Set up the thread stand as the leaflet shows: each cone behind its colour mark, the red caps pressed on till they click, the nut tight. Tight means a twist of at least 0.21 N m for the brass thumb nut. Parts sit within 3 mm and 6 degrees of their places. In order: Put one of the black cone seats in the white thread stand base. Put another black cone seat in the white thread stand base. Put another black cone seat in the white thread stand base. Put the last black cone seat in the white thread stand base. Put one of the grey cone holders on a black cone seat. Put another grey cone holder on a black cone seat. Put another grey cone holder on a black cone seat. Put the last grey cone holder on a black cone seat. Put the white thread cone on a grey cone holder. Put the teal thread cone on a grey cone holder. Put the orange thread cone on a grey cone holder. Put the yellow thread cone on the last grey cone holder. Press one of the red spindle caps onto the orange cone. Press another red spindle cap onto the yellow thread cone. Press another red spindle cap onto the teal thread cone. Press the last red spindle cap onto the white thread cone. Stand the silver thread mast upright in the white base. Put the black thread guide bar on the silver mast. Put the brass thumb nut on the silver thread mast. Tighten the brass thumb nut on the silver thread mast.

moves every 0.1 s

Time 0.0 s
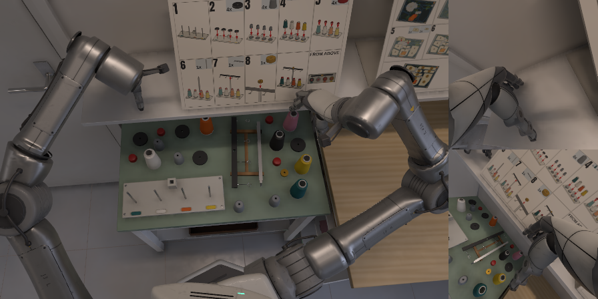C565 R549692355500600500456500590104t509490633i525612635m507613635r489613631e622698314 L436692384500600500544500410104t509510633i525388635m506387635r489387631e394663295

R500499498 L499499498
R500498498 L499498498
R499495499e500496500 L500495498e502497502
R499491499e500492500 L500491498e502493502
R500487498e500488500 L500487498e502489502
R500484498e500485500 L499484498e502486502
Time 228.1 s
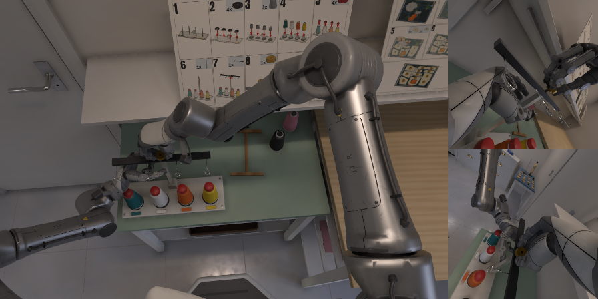C565 R451717345500600500401500514020t515531635i526567635m506569635r489547560e543611334 L448737346600500507507500400029t515472634i526427635m507427635r490457571e360680268

Rt498513496
Rt498513496
Rt498515496i499494498m500492497
Rt498515496
R501500499500510500500t498515496
R501500499500528500500t497515496e494497499
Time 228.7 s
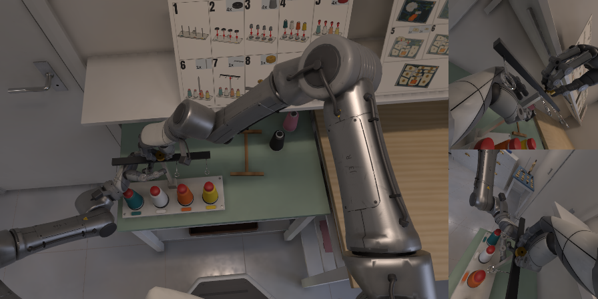C565 R450718345500600500401500516020t515532634i526567635m506568635r489547560e543612334 L448737346600500507507500400029t515472634i526427635m507427635r490457571e360680268

R501500499500541500500t498517495i498493498
R501500499501545500500t498518495m500491497
R501500498501545500500t498518495e471498494
R501500499501546499500t498518495i499492498
R501500499501546499500t498518495
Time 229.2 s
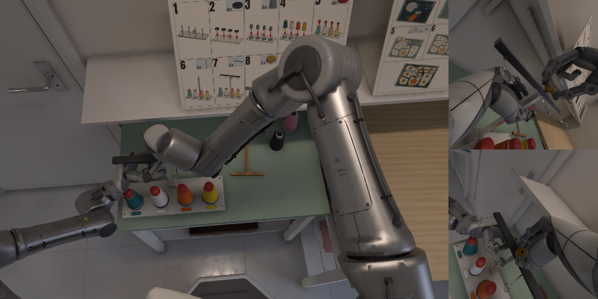C565 R450718346499600500447500585020t515532634i526567635m507569636r489547560e532609332 L448737346600500507507500400029t515472634i526427635m507427635r490457571e360680268

R501500499501546499500t497518495e469514494
R502500499501545499500t497518495
R503500498500545499500t497518495
R502500498500546499500t497518495
R501500498501546499500t497518494e467516488
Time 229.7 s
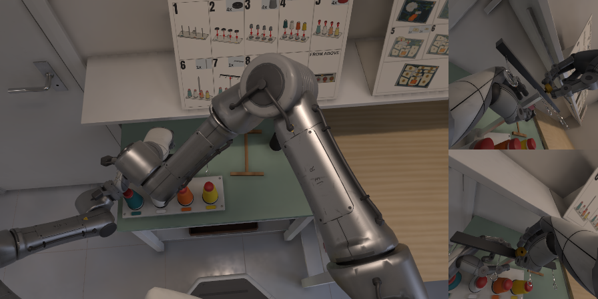C565 R451718346499600499529501596020t515532634i526567635m507569636r489547560e517617329 L448737346600500507507500400029t515472634i526427635m507427635r490457571e360680268

R501500498501545499500t497518494
R501500498500545499500t497518495
R502500498500536499500t498509498i499496499m500495499
R502500498500518499500t500500501i500499500m500499500
Rt500499500i500501500m500501500
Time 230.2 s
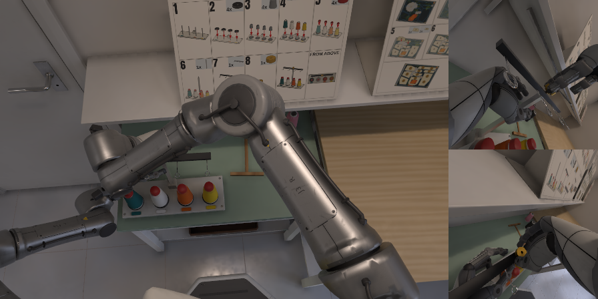C565 R451718346500600500582500558021t515530635i526567635m507569636r489547560e507624325 L448737346600500507507500400029t515472634i526427635m507427635r490457571e360680268

hold
Rt500500499i500502500m500501500
Ri500502500m500502500
Rt499496500i500506500m500505500
Rt499496500r500498505
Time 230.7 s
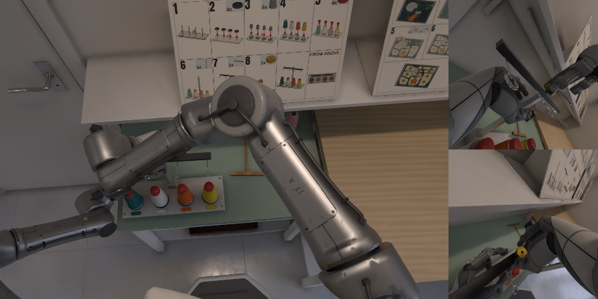C565 R451718346500600500582500557026t515528634i526570635m507572636r489547560e507624324 L448737346600500507507500400029t515472634i526427635m507427635r490457571e360680268

Rt500498500i499504500
Rr500499506
R501495498t500501500r500499506 Lt501497500i500502500m500503500
R499487498t500501500m500499499r500499505 L501498499t501495500i500504500m500504500
R499486498500486500500r500499504e505485501 Lm500505500
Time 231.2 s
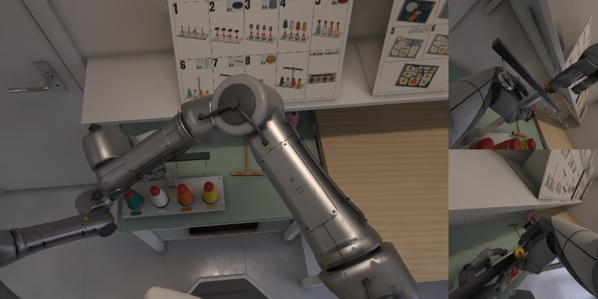C565 R450716346500600500582500557032t515527634i525574635m507575636r489544569e507623324 L448737346600500507507500400024t515469634i526429635m507429635r490457571e360680268

R500492499500463500500e516479506 Lt501496500i500504500m500505500
R502497499500447500500t501504500i500496500m500496500e528479511 Lt501496500i500504500m500505500
R503499498500441500500t501506500i500495500 Li500504500m500505500
R503499499500440501500i500495500m500495500e541486514 Lt501496500i500504500m500505500
R502500499499441501500t501505500i500495500m500495500 Lt501497500i500504500m500505500
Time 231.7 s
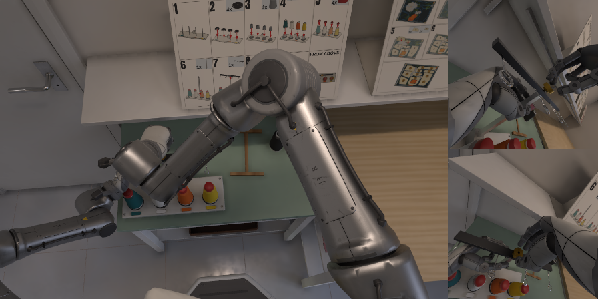C565 R450714346501600501503499600022t515532634i525570635m507570635r489544571e522612330 L448737346600500507507500400011t516464634i526435635m507437635r490457571e360680268

R502500498499441501500t500502500i500498500m500498500e548495513 Lt500501500i500504500m500505500
R502500498499440501500t500505498i500497499m500498499r500500499 Li500504500m500500499
R502499499499440501500t500501500i500498500m500499500r500499500e542500508 Li500505500m500499499
R502499500499440502500t500503500i500498500r500499500 Li500505500
R502499501499440502500t500508498i499496499m499496499r500500498 Lt501493498i499502499m500503499
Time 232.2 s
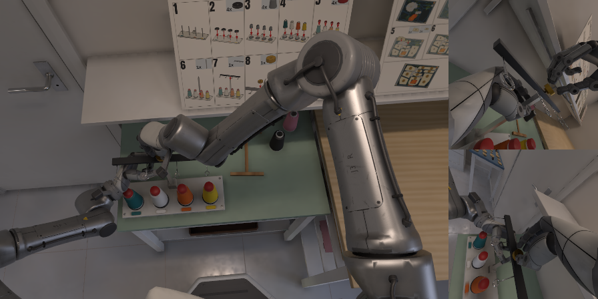C565 R450714345501600501411501546014t516536634i526566635m507566635r489543571e542609334 L448737346600500507507500400011t516466634i526440636m507438635r490457571e360680268

R502499501499441501500t500499500i500499500m500499500r500501500 Lt502481494i498506497m499509497r500500497
R502501500499454501500t500498501 Lt503472490i497510495m499513495
R501506500499478501500i501502501 Lt503472489i497513494m499512494r500500497
R502508500499508500500r500500501 Lt503473489i497514494m499513494r500500497
R503505500499537500500 L502500499t503474489r500500497
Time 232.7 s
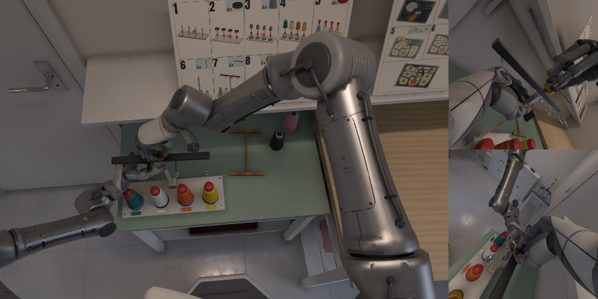C565 R450716345500600501400500491012t516536635i526565636m507564634r489544571e540609333 L448737346600500507507500400006t516462634i525440635m506440635r490457567e360680268

R503505499499554500500m500502502e517518506 Lt502474489m499513493r500500497
R503505499499560500500e500517503 Lt502474489r500500497
R501505499500561500500m500502503e482513500 Lt502474489r500499497
R500505499500560500500e468512497 Lt502474489r500499497
R501505498500560500500m500503503e458513494 Lt502474489
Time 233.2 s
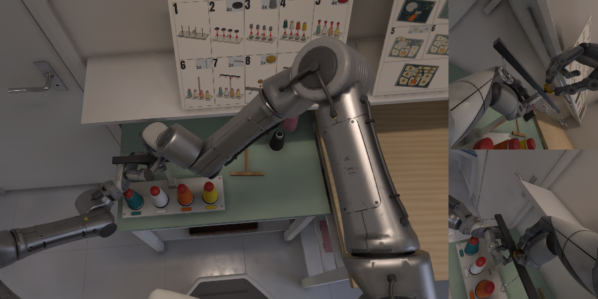C565 R450715346499600499444500583012t516536635i526565636m507564634r489544572e538614334 L449737346600500507507500400006t516462634i525440635m506440635r490456562e360680268

R502506498500561499500t500500499e451512490 Lt502474489r499499498
R502506498500561499500e451516488 Lt502474489
R502506498500560498500e453520486 Lt502474489r500498499
R502505497500560498500m500505504e456525485 Lt501474489
R501505497500560499500m500506504e462528485 Lt501474489
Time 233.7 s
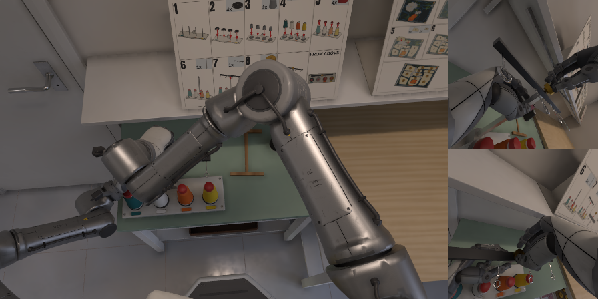C565 R450716346499600501551500586012t516536634i526565636m507563634r489544572e515621328 L449737346600500507507500400006t516463634i525440635m506440635r489454560e361680268

R501503496499547499500m500506504e473523488 Lt501473490
R501498496499523499500t500500501m500507504e486509493 Lt501473490i498513495
R502496497500493499500 Lt501473490
R503497499501464500500 Lt501473489
R503498500500447500500e530479512 Lt501474489
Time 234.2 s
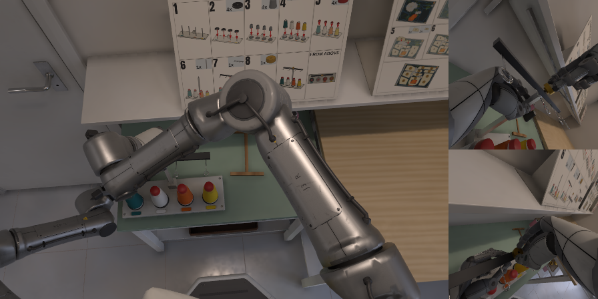C565 R450715346500600500565500576015t516536635i526565636m507569638r489544572e512622327 L448737346600500507507500400006t516462634i526440635m506440635r489453560e360680268

R503498499500441500500m500499499 Lt501474489
R502499498500440501500m500496498e543484514 Lt501474489
R501499498499440501500m500496498 Lt500474489
R502499499499441501500e547493511 Lt500474489
R503500500500441501500m500499499 Lt500474489
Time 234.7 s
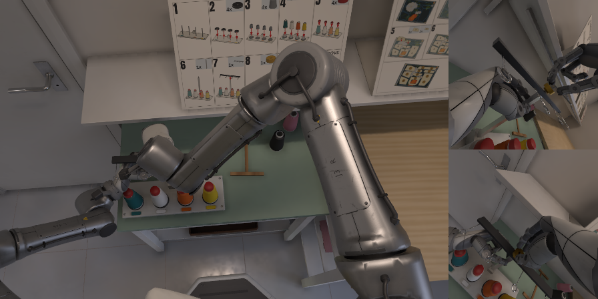C565 R450714345501600500460500592013t516536635i526565636m507566636r489544572e534614333 L448737346600500507507500400006t516462634i526440635m506440635r489453560e360680268

R502499500499440501500e540497506 Lt500474489
R502499500499440501500 Lt500474489
R502499500499440502500 Lt500474489i496514494
R501499501499441502500 Lt500474489
R501497501499454501500e477491495 Lt500474490
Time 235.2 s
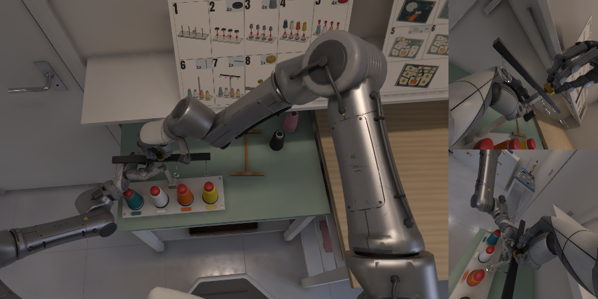C565 R451715345500600501400500503013t516536635i526565636m507565635r489544572e542608333 L448737346600500507507500400006t516462634i525440635m506440635r489453560e360680268

R501497500499478500500 Lt500474490
R502499500 Lt500474490
Lt500474489
Lt499474489
Lt499474489
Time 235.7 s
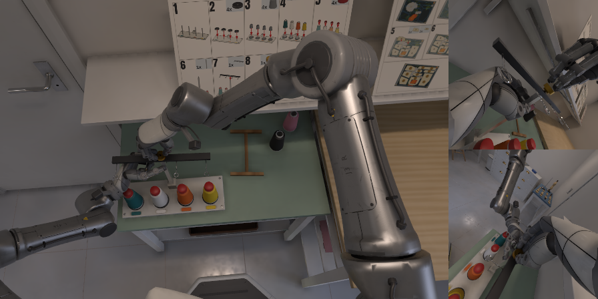C565 R451714346500600501401500484013t516536635i526565636m507565635r489544572e539607333 L449737346600500507507500400006t516463634i525440635m506440635r489453560e360680268

Lt499474489
Lt499474490m500513493
Lt499474490
R500499499 Lt499474490
Lt499474490m499513494
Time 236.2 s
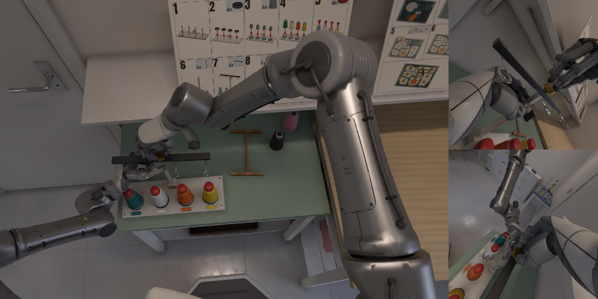C565 R451714346500600500401500484013t516536635i526565636m507565635r489544572e538607333 L448737346600500507507500400006t516463634i525440635m507440634r489453560e360680268

Lt498474489
Lt498474489
Lt498474489i498513494
R501500499 Lt498474489
R502505499 Lt498474489
R503509500500503501500 Lt498474490
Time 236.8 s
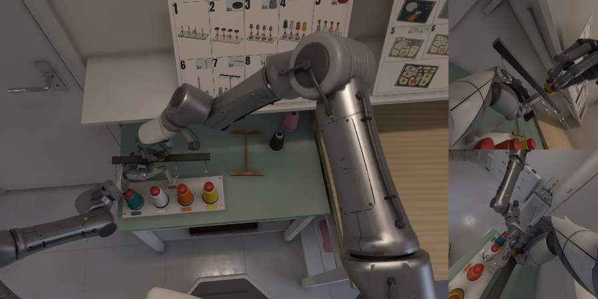C565 R450715346500600500401500484013t516536635i526565636m507565635r489544572e538608333 L448737346600500507507500400006t516463634i526440635m508440635r489453560e360680268

R502507500500524501500 Lt498474490i497513495
R502506500499547500500 Lt498475490m497513493
R503506499499558499500 Lt498475490
R503506499500560499500t500501499m500502502e499524504 Lt498475490
R502506499500560500500e481521501 Lt498475490m500514492
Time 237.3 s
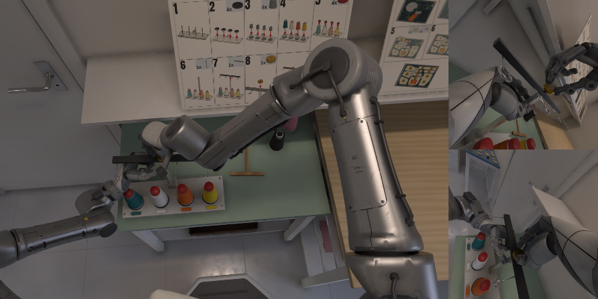C565 R450716346499600499427500568013t516535634i526565636m507564634r489544572e545615335 L449737346600500507507500400006t516463634i526440635m506440635r489453560e360680268

R501506498500560500500m500503503e465516497 Lt498475490
R501505498500560499500e454515493 Lt498475490
R502505498500560498500e451516490 Lt498474490m498513493
R502505498500560498500t500502500m501505504e450518487 Lt498474490
R502505497500560499500e454523486 Lt498474490
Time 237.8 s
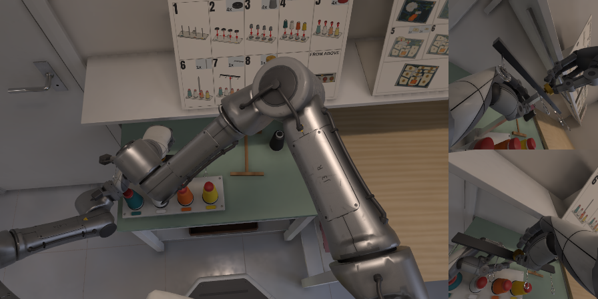C565 R450716346499600500519501598013t516535634i526565636m507563634r489544572e524622332 L448737346600500507507500400006t516463634i526440635m508440635r489453560e360680268

R501505497500560499500t500502500m501506504e459525485 Lt498474490
R501505497500556498500m500506504e462527484 Lt498474490
R501501496500535498500m500507504e476516489 Lt498474490i497512495
R501496497499508499500 Lt498474490
R502496498500477500500 Lt498474490
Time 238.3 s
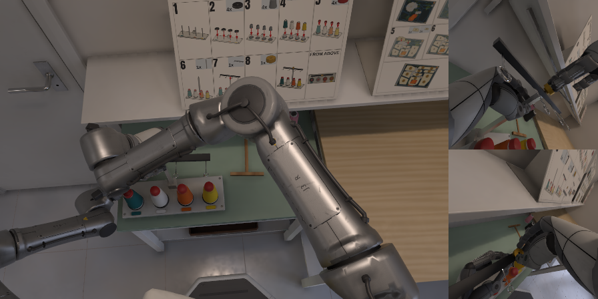C565 R450715346500600500580500560013t516537634i526565636m507567637r489544572e511629327 L448737346600500507507500400006t516463634i525440635m507441635r489453560e361680268

R503498499500453501500t500499500 Lt498474490
R503499499500443501500m500497498e534479513 Lt498474490
R502499499500441500500m500496497 Lt498474490
R501499498500440500500m500496498e543485512 Lt498474490
R502499498500440501500 Lt498474490
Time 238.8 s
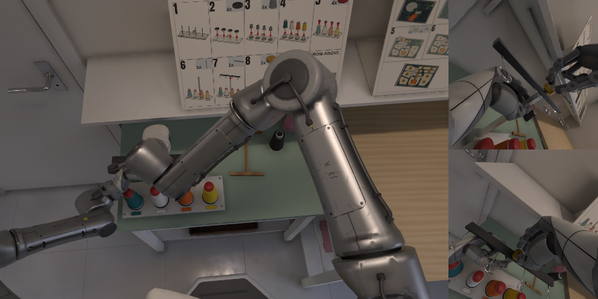C565 R450715346501600500481500598013t516536634i526565636m507566636r489544572e529619333 L448737346600500507507500400006t516463634i525440635m507441635r489453560e360680268

R503499499499440501500e551494510 Lt498474490
R503499499499440501500e543492506 Lt497474490
R503499499499440502500 Lt497474490
R502499500499440502500e511482498 Lt497474490
R501499500499440501500 Lt497474490
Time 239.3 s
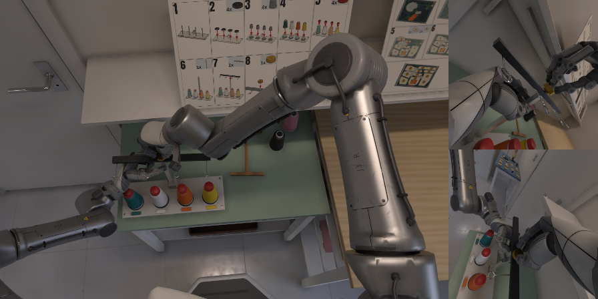C565 R451715346501600501403501525013t516536634i526565636m507565636r489544572e545612335 L449737346600500507507500400006t516463634i525440635m507441635r489453560e360680268

R501499500499444501500 Lt497474490
R501502500499465501500 Lt497474490
R502507500499492501500 Lt497474490i498512495
R503507499499523501500 Lt497474490
R504506499499547500500 Lt497475490m498514493
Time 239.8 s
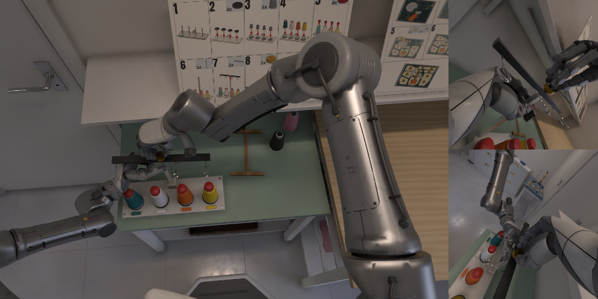C565 R450716346499600500400499508013t516535634i526565636m507563634r489544572e542609334 L448737346600500507507500400006t516463634i525440635m507440635r489453560e360680268

R504506499499558499500m500503502e524537509 Lt497475490
R502506499499561499500e502533505 Lt497475490
R500506499500561500500e481527501 Lt497474490m500514492
R500506498500560500500t500501500m500504503e467521498 Lt497474490
R501506498500560499500e458518495 Lt496475490
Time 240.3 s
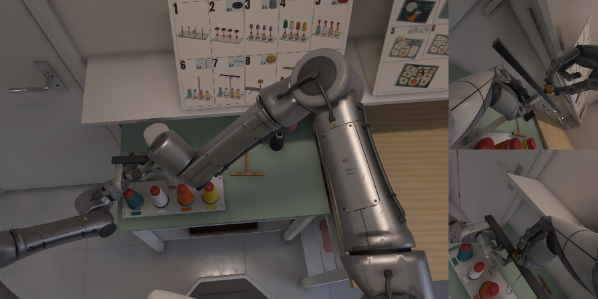C565 R450716346499600499464500593012t516535634i526565636m507563634r489544572e541622336 L448737346600500507507500400006t516463634i525440635m507441635r489453560e360680268

R502506498500560499500m500505504e452519491 Lt496475490
R502506497500560499500e451520488 Lt496475490
R501506498500560498500t500502500m500506504e451524486 Lt496475490
R501506498500560498500m500507504e457528484 Lt496474490
R500505497500556499500m500508505e464527484 Lt496475490
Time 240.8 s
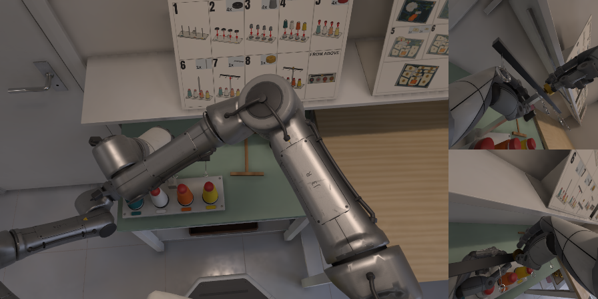C565 R450716346499600500568501573012t516536634i526565636m506563634r489544572e518632330 L448737346600500507507500400006t516463634i525440635m507441634r489453560e360680268

R501500497500535499500e476513489 Lt496475490
R501496497500509499500m500508505 Lt496474490
R502497498500478500500t500499500 Lt496474490
R503498499500453500500 Lt496474490
R503499499500442500500m501503500e536480514 Lt496475490
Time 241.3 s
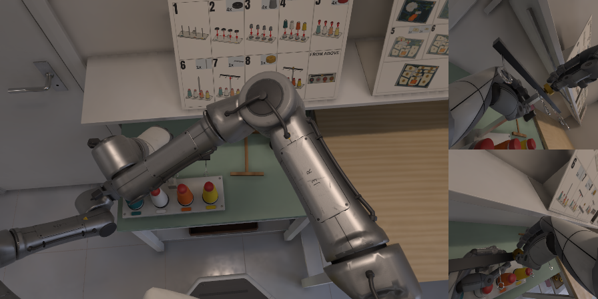C565 R450715346500600500546500589015t516536634i526565636m506571639r489544572e518631330 L448737346600500507507500400006t516463634i525440635m507441634r489453560e360680268

R502499499500440500500m501497497 Lt496475490
R502499499500440501500m500495497e545484512 Lt496474490
R502499499500441501500 Lt496474490
R502499498500440501500m500497499e548490508 Lt496474490
R503500498499440501500 Lt496475490
